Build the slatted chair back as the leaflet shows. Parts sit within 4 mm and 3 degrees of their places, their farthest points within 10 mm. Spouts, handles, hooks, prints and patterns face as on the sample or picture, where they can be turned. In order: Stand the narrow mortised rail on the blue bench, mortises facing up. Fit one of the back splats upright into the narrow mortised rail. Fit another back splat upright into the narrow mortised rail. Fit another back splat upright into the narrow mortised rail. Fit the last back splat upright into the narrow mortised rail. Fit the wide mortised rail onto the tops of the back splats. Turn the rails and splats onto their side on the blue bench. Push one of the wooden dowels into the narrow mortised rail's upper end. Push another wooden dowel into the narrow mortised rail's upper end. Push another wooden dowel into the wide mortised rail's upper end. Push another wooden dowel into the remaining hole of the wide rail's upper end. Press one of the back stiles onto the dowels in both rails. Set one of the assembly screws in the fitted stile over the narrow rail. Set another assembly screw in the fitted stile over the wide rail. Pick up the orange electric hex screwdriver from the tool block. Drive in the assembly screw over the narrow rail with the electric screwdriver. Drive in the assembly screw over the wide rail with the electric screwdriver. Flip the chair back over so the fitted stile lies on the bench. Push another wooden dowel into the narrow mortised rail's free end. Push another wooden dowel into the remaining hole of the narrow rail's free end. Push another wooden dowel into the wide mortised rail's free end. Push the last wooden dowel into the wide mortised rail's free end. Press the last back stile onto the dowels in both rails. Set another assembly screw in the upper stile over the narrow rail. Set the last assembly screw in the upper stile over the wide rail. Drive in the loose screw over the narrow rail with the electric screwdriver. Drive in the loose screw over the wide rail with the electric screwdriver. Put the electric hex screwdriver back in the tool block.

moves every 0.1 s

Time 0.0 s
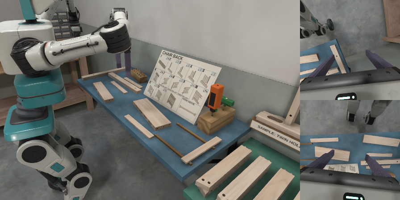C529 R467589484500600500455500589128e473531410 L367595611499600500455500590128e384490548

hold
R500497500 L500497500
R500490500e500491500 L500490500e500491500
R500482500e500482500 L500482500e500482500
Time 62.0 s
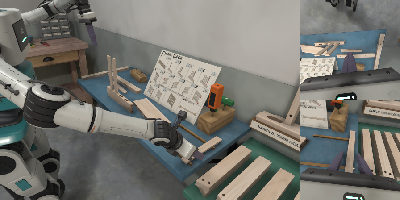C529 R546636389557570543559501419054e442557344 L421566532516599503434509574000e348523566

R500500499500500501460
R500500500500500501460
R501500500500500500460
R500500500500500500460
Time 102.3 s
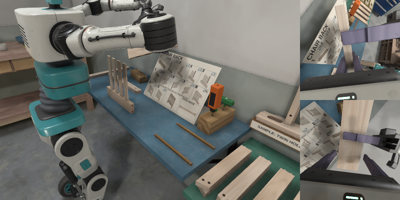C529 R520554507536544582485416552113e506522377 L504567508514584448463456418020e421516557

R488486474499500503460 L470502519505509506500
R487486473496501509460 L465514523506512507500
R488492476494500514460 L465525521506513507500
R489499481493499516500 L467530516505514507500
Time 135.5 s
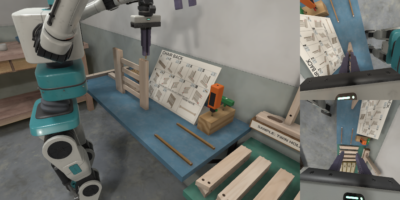C529 R528509413522597494580486558048e472482368 L496565477500600500411500454006e449508534

L500506500
L500505500
L500505500
L500506500
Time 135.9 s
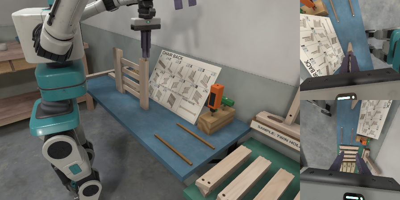C529 R528509413522597494580486558048e472482369 L496567477500600500411500454006e449509535

hold
hold
hold
L500504501
L500507501
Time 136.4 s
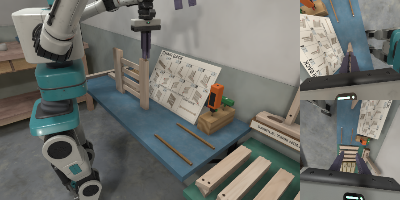C529 R528509413522597494580486558048e472482369 L496568477500600499411500454006e449509535

L500509501
L500508501
L500504501
L500501501501500500511
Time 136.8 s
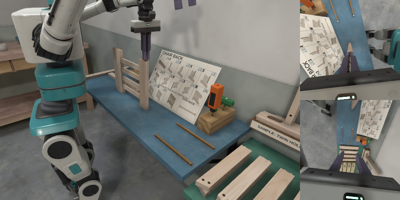C529 R528509413522597494580486558048e472482368 L496570477500600500411500454006e449510535

hold
hold
hold
hold
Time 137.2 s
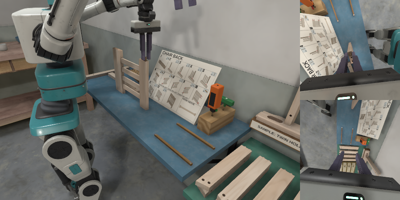C529 R528509413522597494580486558048e472482369 L496570477500600500411500454017e449510535

hold
L500498500
L500492500
L500487500
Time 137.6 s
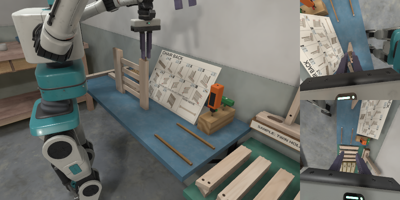C529 R528509413522597494580486558048e472482369 L496568477500600500411500454017e449509535

L500488500
L500491500
L500495500
hold
